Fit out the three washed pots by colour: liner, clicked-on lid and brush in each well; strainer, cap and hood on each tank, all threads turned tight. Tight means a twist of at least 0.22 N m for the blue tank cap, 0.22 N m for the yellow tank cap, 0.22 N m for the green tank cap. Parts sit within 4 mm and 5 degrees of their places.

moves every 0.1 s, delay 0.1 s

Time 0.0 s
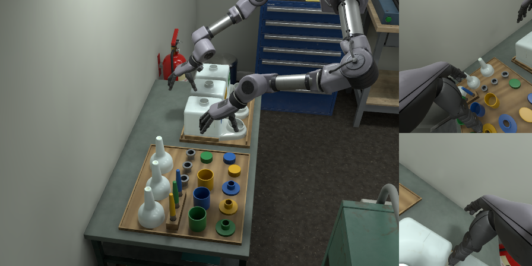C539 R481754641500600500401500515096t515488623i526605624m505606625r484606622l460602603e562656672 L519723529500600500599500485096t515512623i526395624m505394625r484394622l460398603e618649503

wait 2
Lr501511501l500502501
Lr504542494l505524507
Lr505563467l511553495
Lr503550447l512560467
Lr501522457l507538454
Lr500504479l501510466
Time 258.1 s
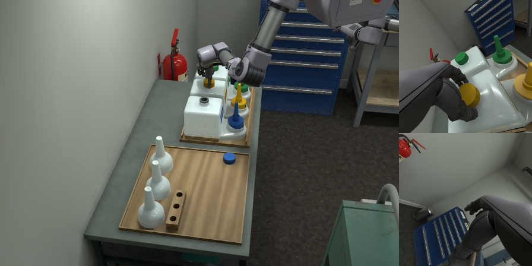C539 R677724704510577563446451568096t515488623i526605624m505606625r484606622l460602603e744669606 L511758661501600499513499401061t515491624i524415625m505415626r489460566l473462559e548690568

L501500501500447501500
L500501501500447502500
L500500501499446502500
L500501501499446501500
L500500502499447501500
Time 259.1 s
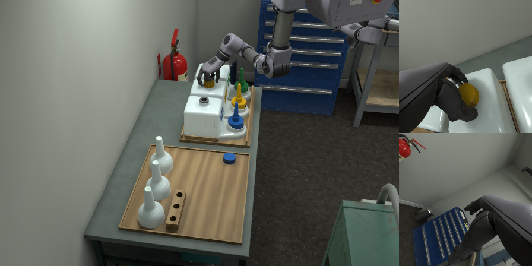C539 R677724704510577563446451568096t515488623i526605624m505606625r484606622l460602603e744669605 L511758661500600501594500534061t515491624i524415625m505415626r489460566l473462559e577700598

L501500500
hold
hold
Lt500498500i500502500m500502500
Lt500495500i500505500m500505500
Lm500506500
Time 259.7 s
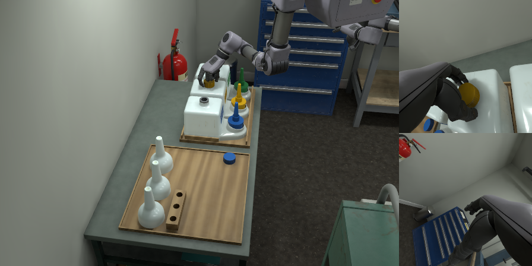C539 R677724704510577563446451568096t515488623i526605624m505606625r484606622l460602603e744669606 L512758661500600500590500544060t515491624i524416625m505415626r489460566l473462559e576700603

Lt500495500i500505500m500506500
Lt500496500i500505500m500506500
Lt500496500i500500499m500501499
Lt500496500i500499500
Lt500487498i499507499m500508498r500500499l500500499
Lt502472494i499517498m500517496r500500497l500500497
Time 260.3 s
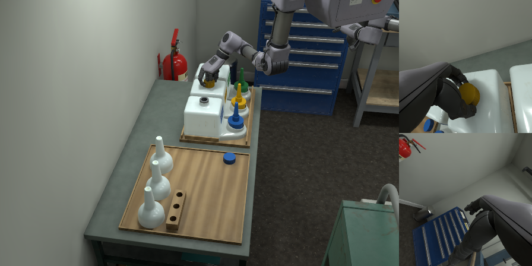C539 R677724704510577563446451568096t515488623i526605624m505606625r484606622l460602603e744669606 L512758661500600500590500544049t515484624i524419625m505420625r489460566l473462559e576700603

Lt503462487i498523495m500523493
L500500500500502500500t504462487r500500497
L500500500500510500500t504460486i498523495m500522493r500500497l500500498
L500500500500521500500l500500498
L500501500500535500500r500500497l500500498
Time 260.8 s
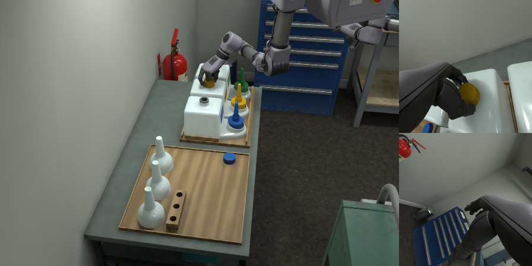C539 R677724704510577563446451568096t515488623i526605624m505606625r484606622l460602603e744669606 L512758661500600500593500536044t515482624i523422625m505423625r489460561l473462556e576700601

L500501499501546500500l500499498
L500502499501551500500i498522495r500499497l500499498
L500502499500552500500
L500502499500553500500t505460486r500499498l500499498
L500503499501551500500
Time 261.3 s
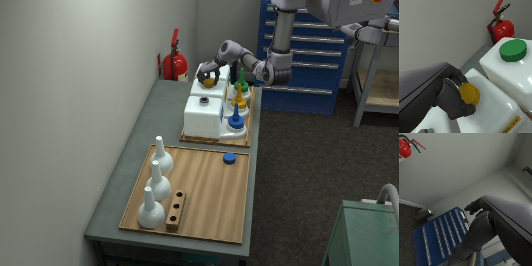C539 R677724704509577563446451568096t515488623i526605624m505606625r484606622l460602603e744668606 L512758661500600499590500456044t514482624i523423625m505423625r488459557l473461553e575699582

L500503499501551499500
L500503499500551499500r500499499l500499499
L500503499500543500500
L501503499501532500500
L501502499500524499500
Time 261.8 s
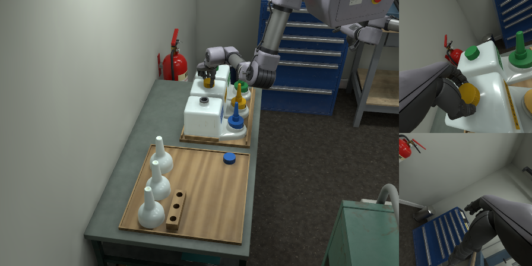C539 R677724704509577563446451568096t515488623i526605624m505606625r484606622l460602603e744669606 L512758661499600500529500404044t515483624i523423625m505424625r488458556l472460551e558694569

L500502500500520499500
L500503500500518499500
L500502499500517499500
L500502499500517499500
L500503500500517499500
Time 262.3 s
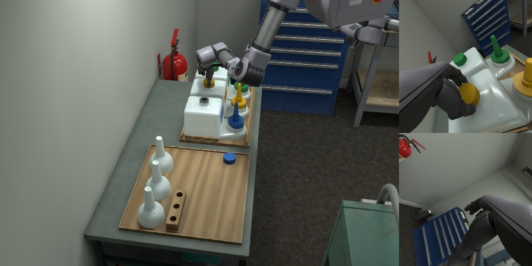C539 R677724704510577563446451568096t515488623i526605624m505606625r484606622l460602603e744669606 L511758661499600500495500400044t515483624i523423625m505424625r488458556l472460551e548690568

L500503500500517499500
L501502499500517499500
L501502499500517499500
L501503499499518500500
L501503499499518500500
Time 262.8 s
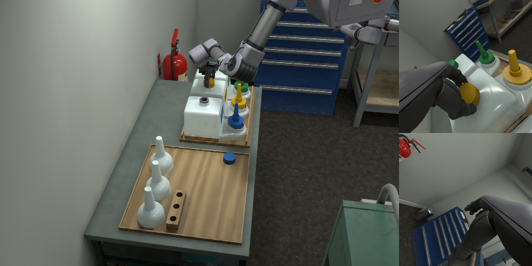C539 R677724704510577563446451568096t515488623i526605624m505606625r484606622l460602603e744669606 L511758661500600501466501406044t517483624i523423625m505424625r488458556l472460551e541688572

L501502499500518499500
L501500500500499500500
hold
Lt498459486m500519494r500499500
hold
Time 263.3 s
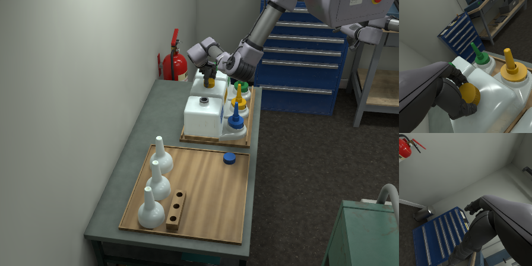C539 R677724703510577563446451568096t515488623i526605624m505606625r484606622l460602603e744669606 L511758661499600500458500409044t517483624i523423625m505425625r488458556l472460551e539688574

L500501500
hold
L500501499500503500500
L500501499500506500500
L500501499500507500500
L501501499500508500500
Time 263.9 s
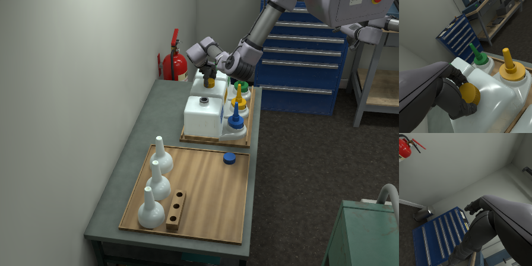C539 R677724704510577563446451568096t515488623i526605624m505606625r484606622l460602603e744669606 L511758661499600501454500411044t518482624i523423625m505424626r488457556l472460551e539688574

L501501498500507500500
L500500500500498500500t498460485m500520493
hold
hold
hold
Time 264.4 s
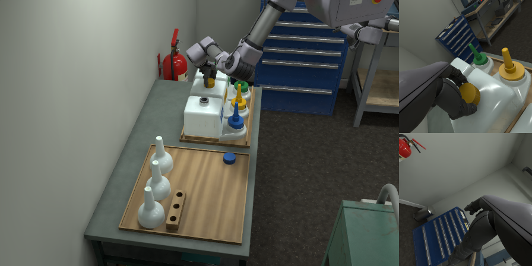C539 R677724704510577563446451568096t515488623i526605624m505606625r484606622l460602603e744669606 L511758661499600501454500411044t517482624i523423625m505424626r488457556l472460551e539688574

hold
Lt498475494i499513498m500513497
Lt500496500i500502500m500502500
Lt500501500i500499500m500499500
hold
Lt499500500i500499500m500499500
Lt499500500m500499500
Lt499503500i500497500m500496500
Lt499508499i501492500m500493499r500502504l500501503
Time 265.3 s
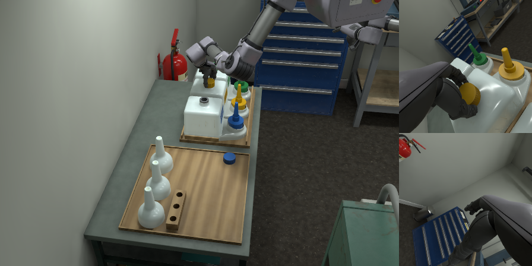C539 R677724704510577563446451568096t515488623i526605624m505606625r484606622l460602603e744669606 L511758661499600501453500412050t517486624i523420625m505421626r488457556l472460551e538687575

Lt498508500i501491500m500492499r500501505l501502505
Lt498505500i500495500m500496500r500501505l501502506
Lt499501500i500499500m500499500r500501505l500501505
Li500502500r500501505l500501504
Lt500499500i500503500r500501504
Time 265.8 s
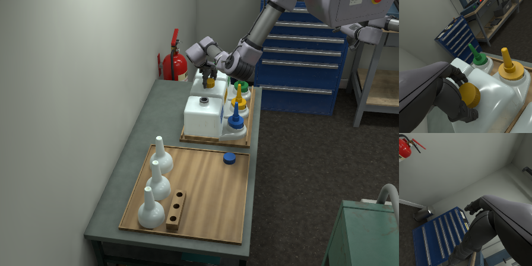C539 R677724704510577563446451568096t515488623i526605624m505606625r484606622l460602603e744669606 L511758661499600501453500412065t515493624i524412626m505414625r489459563l473462558e538687575

Lr500501502l500500501
hold
hold
L500490500t500502500i500498500m500498500
L500478499500499500500
L500465495500495500500m500498500
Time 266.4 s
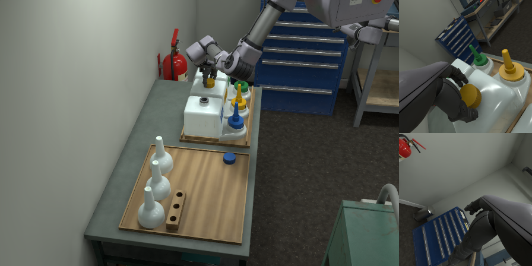C539 R677724704510577563446451568096t515488623i526605624m505606625r484606622l460602603e744669606 L511756661499600501453500412064t515493624i524414626m505414625r489460566l473462559e538687574

L502458491500490500500
L504461486500486500500
L505469484500482499500
L505478483501480499500
L505482482501480500500
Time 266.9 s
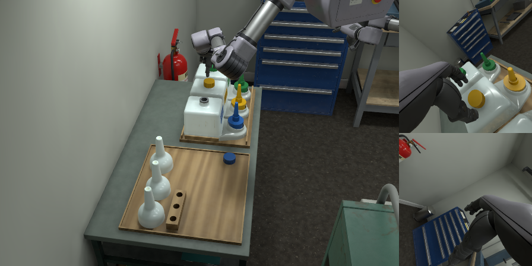C539 R677724704509577563446451568096t515488623i526605624m505606625r484606622l460602603e744668606 L513738655499600500474500403066t515494624i524413626m505412625r489460566l473462559e530675558

L505485480500481500500
L506487480500481499500
L506489479500480499500
L506491477500480500500
L506494476501480500500
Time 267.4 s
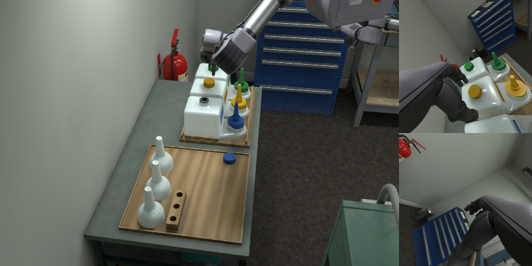C539 R677724704509577563446451568096t515488623i526605624m505606625r484606622l460602603e744668606 L516730645499600500509500400066t515494624i524413626m505412625r489460566l473462559e527661544

L506496476501480500500
L507500475500480499500
L506502475500480500500
L506505475500480500500
L506508476500480500500
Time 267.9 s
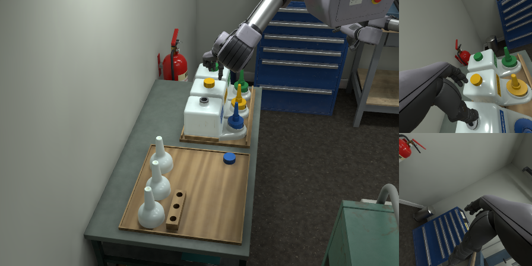C539 R677724704509577563446451568096t515488623i526605624m505606625r484606622l460602603e744669606 L519730632499600501543501409066t515494624i524413626m505412625r489460566l473462559e531653534

L505510478500480500500
L505511477500480500500
L505513478500480500500
L505514478500480500500
L505515480500480499500
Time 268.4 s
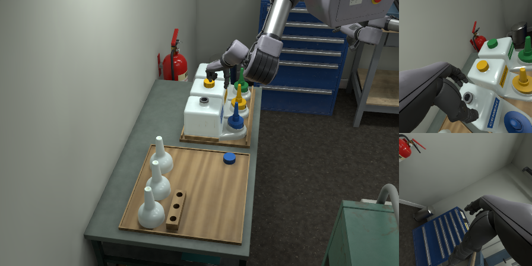C539 R677724703510577563446451568096t515488623i526605624m505606625r484606622l460602603e744669606 L522735621499600501571501430066t515494624i524413626m505412625r489460566l473462559e551661527

L504515480500481500500
L504515481500481500500
L505517481500480500500
L504517481500480500500
L504517482500480500500
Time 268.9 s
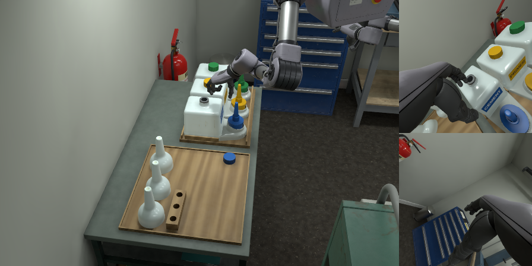C539 R677724704510577563446451568096t515488623i526605624m505606625r484606622l460602603e744669606 L524743611499600501591501459066t515494624i524413626m505412625r489460566l473462559e571668527

L504518482500481500500
L504518483500481500500
L504518482500481500500
L503518483500480500500
L503518483499480500500
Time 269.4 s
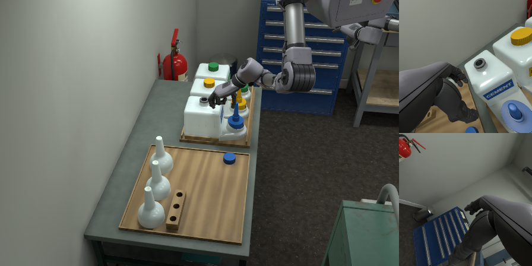C539 R677724704510577563446451568096t515488623i526605624m505606625r484606622l460602603e744669606 L526752601499600501600501492066t515494624i524413626m505412625r489460566l473462559e582672530

L504518484499480500500
L504519483500481500500
L504519483500481500500
L503519483500480500500
L504519484500480499500
